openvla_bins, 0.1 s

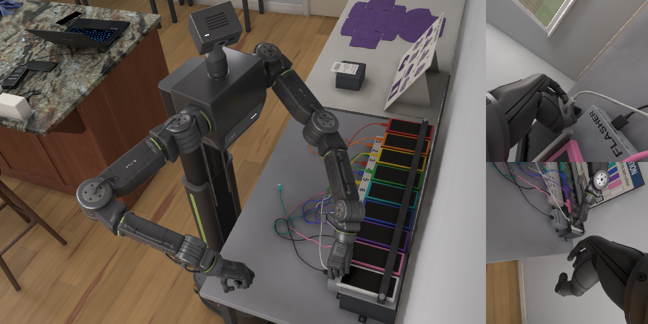R -8 352 1309, 21 88 43, 95 -28 12, 16, tips 14 20 90, 14 59 91, 5 37 62, -8 33 56, -18 33 50. L 279 335 1412, 16 78 61, 46 -60 65, 2, tips 16 -29 90, 16 -48 91, 6 -38 52, -9 -37 47, -18 -35 43. Base. Camera 1370, -11 -69 -71

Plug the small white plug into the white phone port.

128 128 128 128 128 128 49 128 128 128 128 128 128 128 128 128 128 128 128 128 128 128 128 129 129 126 129 129 0 128 128 128 128 128 128 128 128 128 128 128 128 128 128 128 128 128 128
